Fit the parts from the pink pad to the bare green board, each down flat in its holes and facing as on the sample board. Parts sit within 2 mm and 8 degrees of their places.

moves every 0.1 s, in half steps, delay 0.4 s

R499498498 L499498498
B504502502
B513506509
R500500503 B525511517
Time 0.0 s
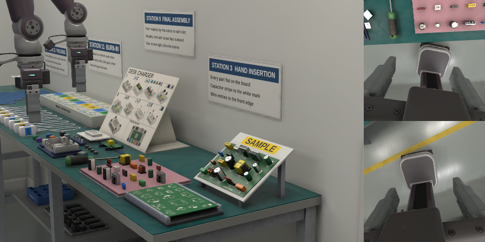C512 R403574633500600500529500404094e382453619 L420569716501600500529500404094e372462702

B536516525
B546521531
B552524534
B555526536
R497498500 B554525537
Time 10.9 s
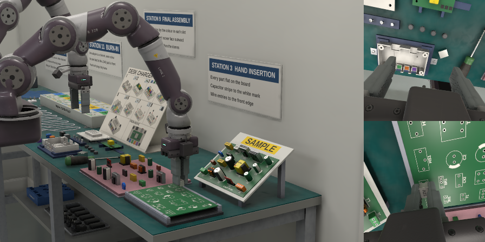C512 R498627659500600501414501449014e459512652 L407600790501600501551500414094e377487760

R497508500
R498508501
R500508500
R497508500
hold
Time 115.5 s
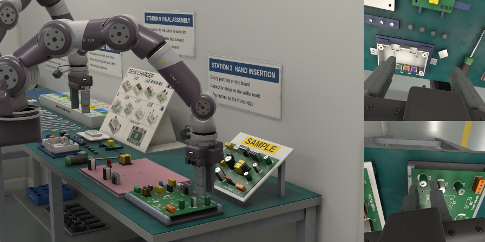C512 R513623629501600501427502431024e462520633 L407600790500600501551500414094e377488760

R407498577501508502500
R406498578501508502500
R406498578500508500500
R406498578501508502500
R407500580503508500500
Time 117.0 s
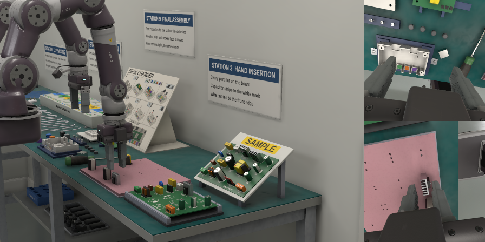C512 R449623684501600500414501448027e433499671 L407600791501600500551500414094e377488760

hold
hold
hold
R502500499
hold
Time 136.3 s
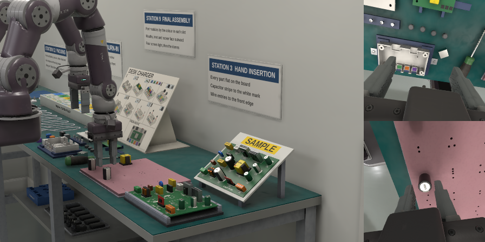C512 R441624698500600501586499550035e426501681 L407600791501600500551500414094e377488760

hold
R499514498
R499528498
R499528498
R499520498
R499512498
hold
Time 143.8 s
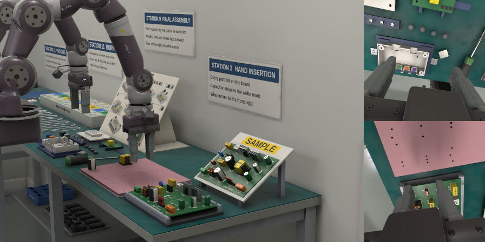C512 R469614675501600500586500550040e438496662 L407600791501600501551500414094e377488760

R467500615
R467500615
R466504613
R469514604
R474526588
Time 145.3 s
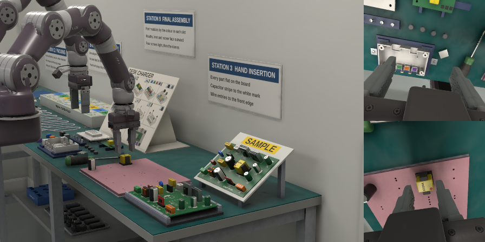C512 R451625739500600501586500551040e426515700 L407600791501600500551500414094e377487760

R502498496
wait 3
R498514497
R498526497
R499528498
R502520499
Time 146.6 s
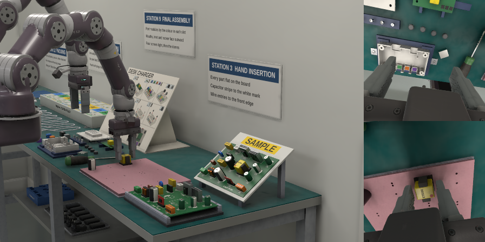C512 R451631739500600501586500551040e428520701 L407600791501600500551500414094e377488760

hold
hold
hold
R500496497
R500484497500500500494
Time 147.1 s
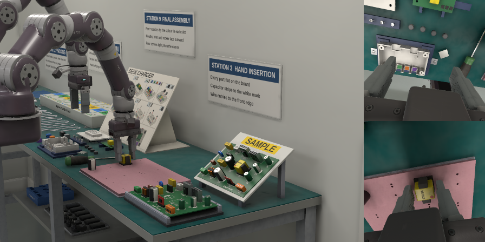C512 R451631739500600501586499551035e428520701 L407600791501600500551500414094e377488760

R499470496500504500500
R500450493500516500500
R506436481500530500500
R521444448498548501500
R535462415498564501500
R542480398500576500500
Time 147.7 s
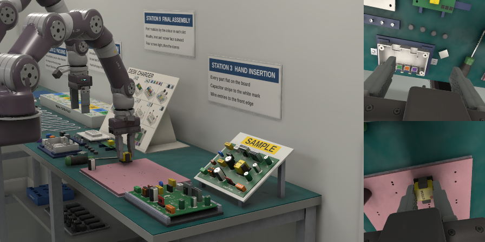C512 R451628739500600501587499550029e427517700 L407600791501600500551500414094e377488760

R545490391500584500500
R544496390497588500500
R544498390497590500500
R544500390497590500500
R544500390498590501500
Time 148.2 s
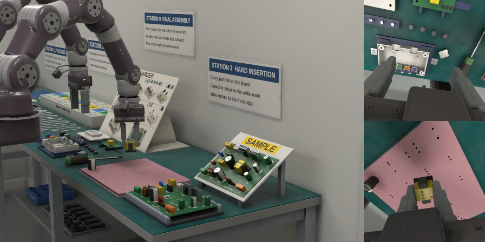C512 R458616723500600502600500502029e430505689 L407600791501600500551500414094e377488760

R545498391500588500500
R545498391499588498500
R545500391497588500500
R544500390497590500500
R545498391497590500500
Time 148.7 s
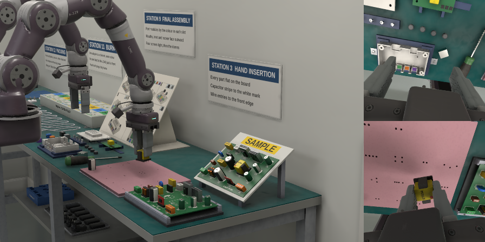C512 R470616694500600501569501427029e438501672 L407600791501600500551500414094e377488760

R545498391499588498500
R545500391499588498500
R544502394497588500500
R540508402497582500500
R535516415499572498500
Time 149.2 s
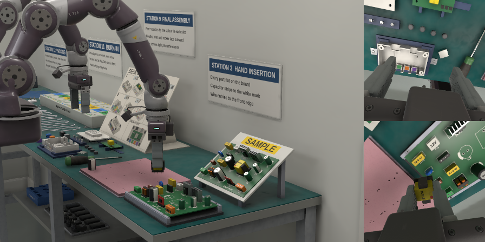C512 R483616665500600500492500400029e446501655 L407600791501600500551500414094e377488760

R524530441499556498500
R513538463499540498500
R506530484499522498500
R499520496
hold
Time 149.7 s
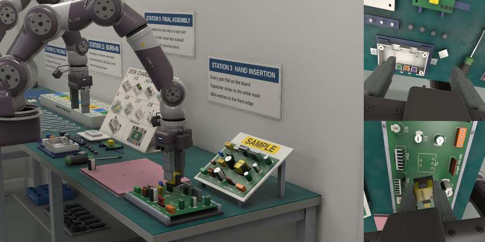C512 R494618638500600501424500434029e452506639 L407600790501600500551500414094e377488760

R497502500
hold
hold
hold
hold
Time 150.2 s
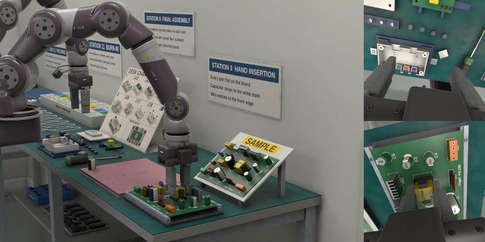C512 R497626633500600500413500450029e455512636 L407600790501600501551500414094e377488760

R498496501
R497496502
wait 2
R498498501
hold
R497500500
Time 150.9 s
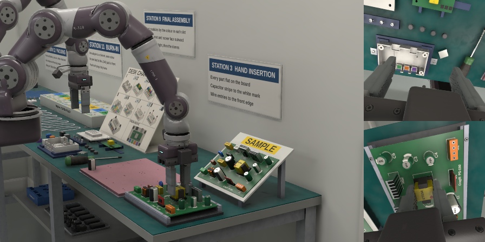C512 R496626633500600500413500450029e455512636 L407600790501600501551500414094e377488760

R499502498
R499504498
R498506501
R498506501
R497506500
R497504500
hold
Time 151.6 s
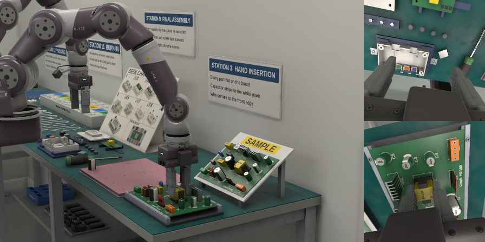C512 R497627633500600500413500450029e456513636 L407600790501600501551500414094e377488760

hold
R497500500500500500510
R497500500500500500508
hold
hold
hold
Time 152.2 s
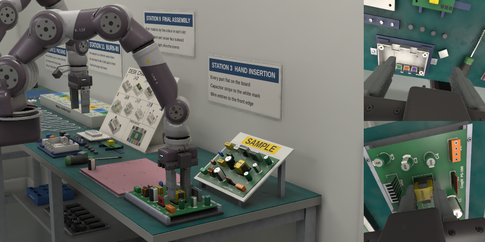C512 R496628633500600500413500450029e456514636 L407600790501600501551500414094e377488760

hold
R500484500
R497468502
R485452513
R472446530500500500497
R452458560
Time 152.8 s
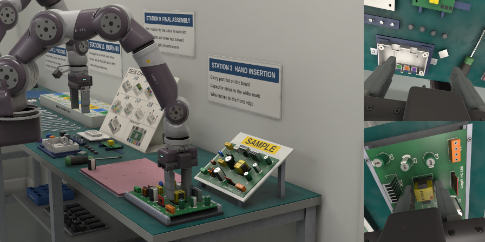C512 R496628633500600500413500450037e456514636 L407600790501600501551500414094e377488760

R433476585
R425488594
R421494596
R420498597
R420500597
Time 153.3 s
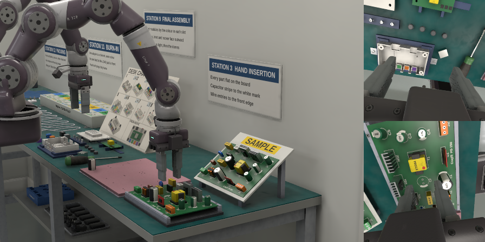C512 R489617643501600500413501450034e450504641 L407600790501600501551500414094e377488760

R421500596
R421500596
R423498598e465492567 Le500500500
R421498596
R421500596
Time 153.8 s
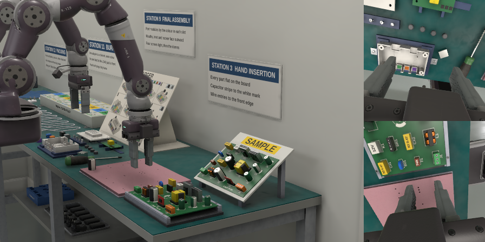C512 R468617669501600499413500450034e440497657 L407600791501600501551500414094e377488760

R423500598
R423500598
R423500595
R430504588
R437512577
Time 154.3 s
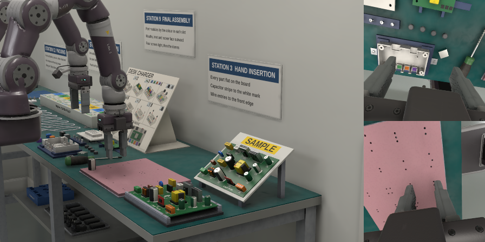C512 R447617696501600499413500450034e428495675 L407600791501600500551500414094e377488760

R452522560
R466528545
R480526524
R493522507
hold
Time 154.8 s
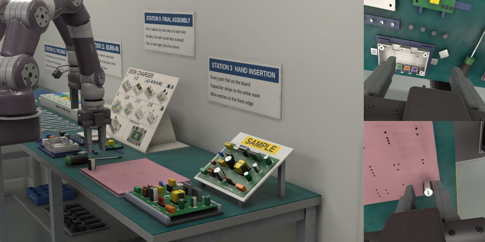C512 R428619719500600499413500450034e415498690 L407600791501600500551500414094e377488760

R499502498
hold
hold
hold
hold
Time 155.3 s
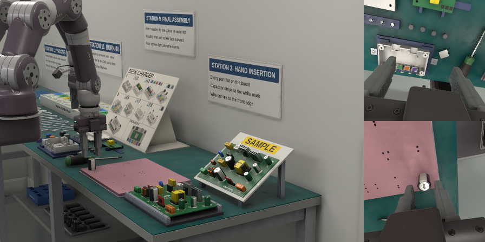C512 R425624724500600500413500450034e413504696 L407600791501600500551500414094e377488760

R500500497
R502500496
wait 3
R499512498502498499500
R499526498
R499528498
R499522496
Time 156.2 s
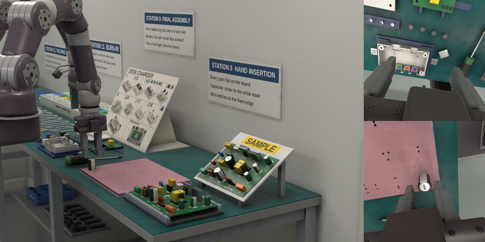C512 R425624724500600500413500450034e414504696 L407600791501600500551500414094e377488760

R500510497
R499502498
hold
hold
R500498497500500500485
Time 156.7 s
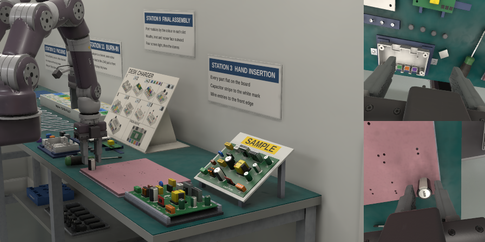C512 R425630723500600500414500449034e415509698 L407600791501600500551500414094e377488760

hold
hold
hold
R499496498500500500494
R499484498
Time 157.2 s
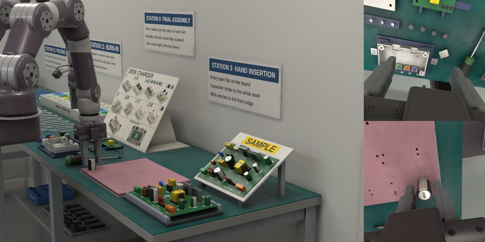C512 R425630723500600501414500449024e415509699 L407600791501600500551500414094e377488760

R500470497502498499500
R503452493502484499500
R510438483500466500500
R533444457498446501500
R556462427498428501500
R570480410498414501500
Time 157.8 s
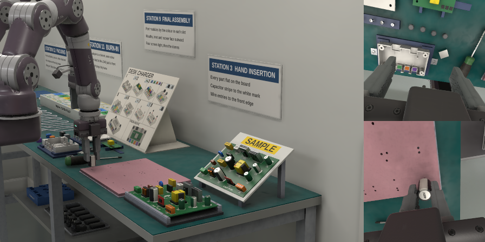C512 R425626723501600501415501447024e414506697 L407600791501600500551500414094e377488760

R573492406499406498500
R571498407499402498500
R571500407498400497500
R571500407498400497500
R573500406499400498500
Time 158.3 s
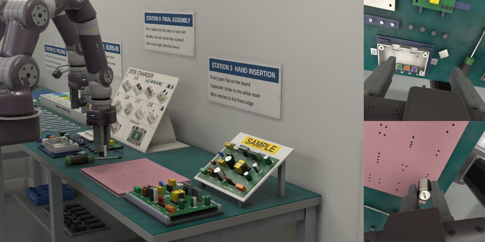C512 R438615708499600502463502407024e420496684 L407600791501600500551500414094e377488760

R573500406497402500500
R573500406496402498500
R573500406498400497500
R574500407499400498500
R574500407499400498500
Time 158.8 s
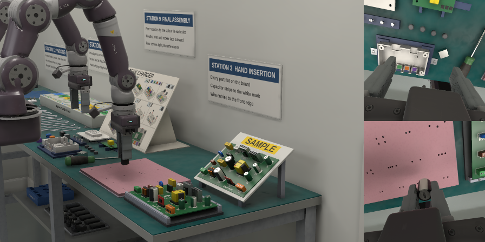C512 R458615683499600502552502415024e432495669 L407600791501600500551500414094e377488760

R574502407498402497500
R567510415498410497500
R556518427499420498500
R539530448499436498500
R522536469499454498500
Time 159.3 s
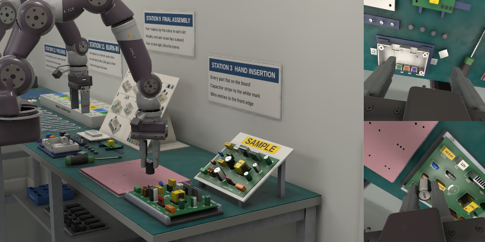C512 R479615658500600501600500492024e443498653 L407600791501600500551500414094e377488760

R509532486499474498500
R501522494
R499510498
hold
hold
